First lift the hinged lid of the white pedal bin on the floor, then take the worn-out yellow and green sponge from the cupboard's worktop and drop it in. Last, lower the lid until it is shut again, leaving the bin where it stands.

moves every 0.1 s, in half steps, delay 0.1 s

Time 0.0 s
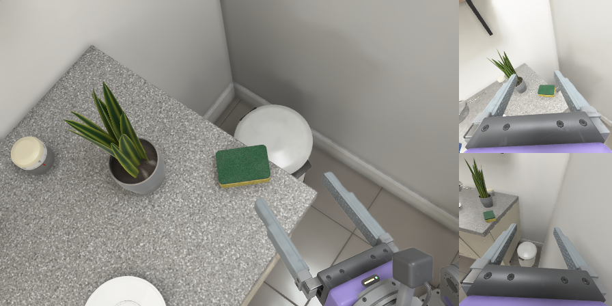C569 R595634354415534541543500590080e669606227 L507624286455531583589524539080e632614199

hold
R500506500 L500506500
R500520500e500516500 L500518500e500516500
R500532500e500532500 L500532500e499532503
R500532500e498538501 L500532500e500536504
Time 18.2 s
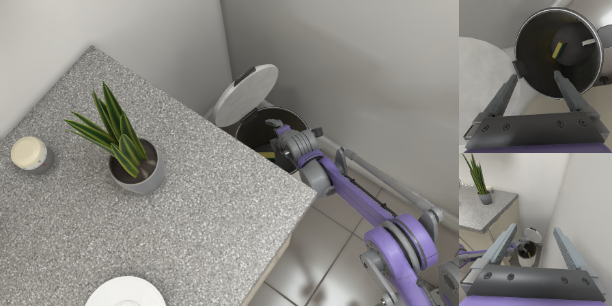C569 R595640354415534541543500590080e669612227 L505811382474584548534555424080e556697279

hold
hold
L498480501502498499500
L498456504502496499500
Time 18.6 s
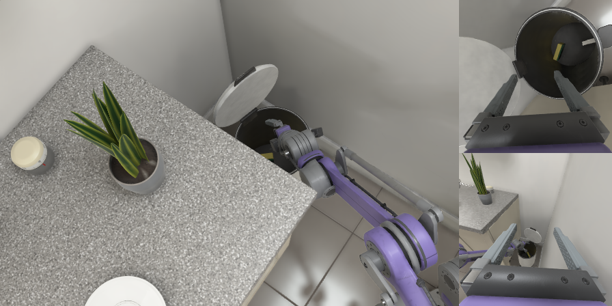C569 R595640354415534541543500590080e669612227 L505811382474584548534555424080e555697279

L494428509503494498500
L491408515504494500482
L487396520506494499500
L486390523507494500500
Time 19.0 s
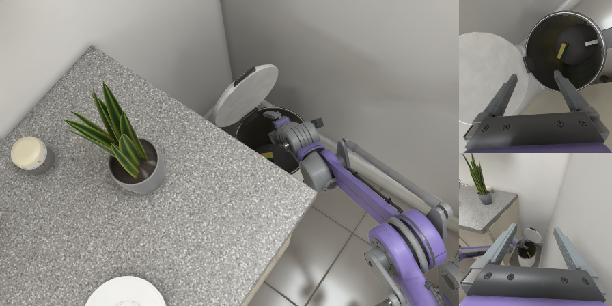C569 R595640354415534541543500590080e669612227 L504800383474583549537556426080e556686279

L481388526510492501500
L478390530513492502500
L467398542518492506500
L457410555524494509500
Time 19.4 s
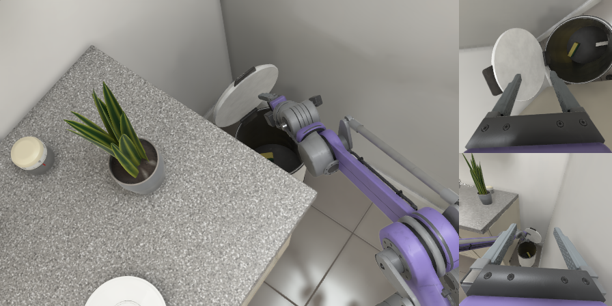C569 R595640354415534541543500590080e669612227 L500773389470579553541561432062e557672276

L448432565528494511500
L446454569531494512500
L457474555526496512500
L469486538520498509500
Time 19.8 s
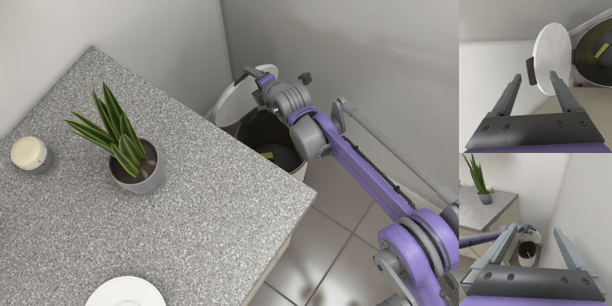C569 R595640354415534541543500590080e669612227 L490758402463566565540575447062e555675276

L486494518510498505500
L494498506
hold
hold
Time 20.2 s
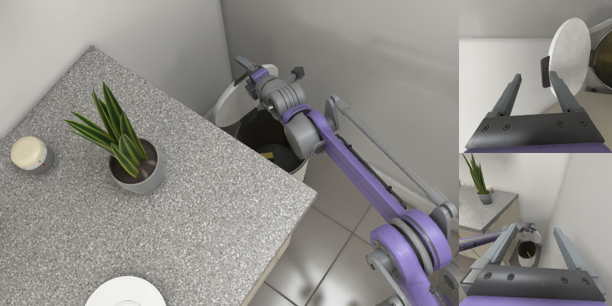C569 R595640354415534541543500590080e669612227 L486756407459559570537581454062e555681277

L501514502501500502490
L500528504
L499542506
L498550504
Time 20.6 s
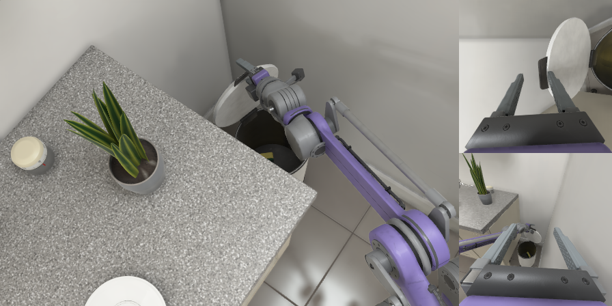C569 R595640354415534541543500590080e669612227 L486759408459558570537581455052e555683278

L498546501
L501534497
L509518488499502498500
L520508476498502497500
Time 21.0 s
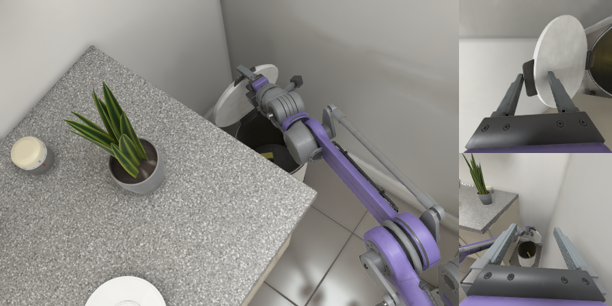C569 R595640354415534541543500590080e669612227 L486768408459558570536581455052e554691279

L531508459495500496500
L541514449492500495528
L548520440491500494500
L549524439491500494500
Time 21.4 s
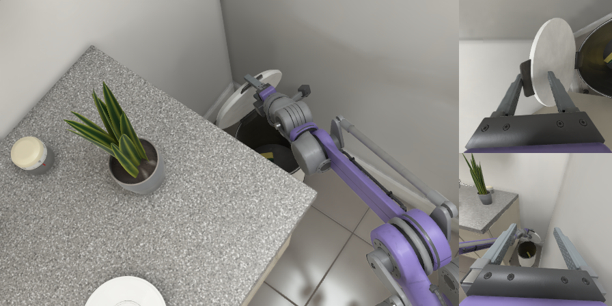C569 R595640354415534541543500590080e669612227 L492770400460560569538579452053e555680278

L549528439491500494500
L549532442490500492500
L547542443489500490500
L545548447488500491500
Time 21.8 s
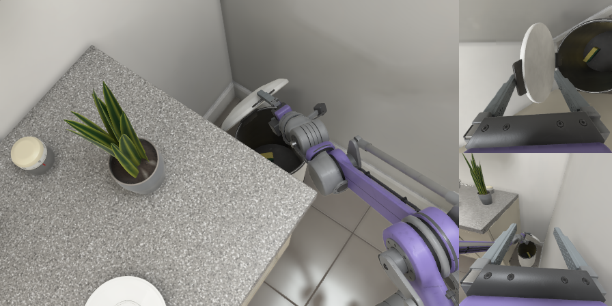C569 R595640354415534541543500590080e669612227 L502775387463566566542575448080e558670276

L541552449488500491500
L537558454489500490500
L533564458490500492500
L529570463491500494500
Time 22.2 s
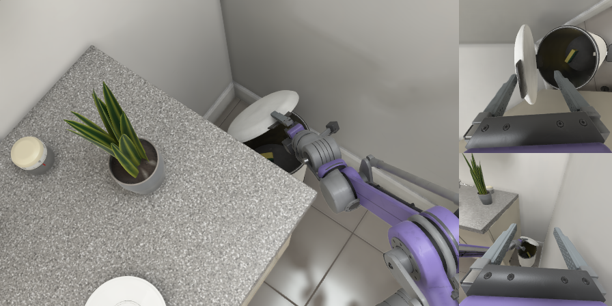C569 R595640354415534541543500590080e669612227 L511786376468573561546568443080e559669276

L527572467492500495500
L525572468
L521574473
L518574480
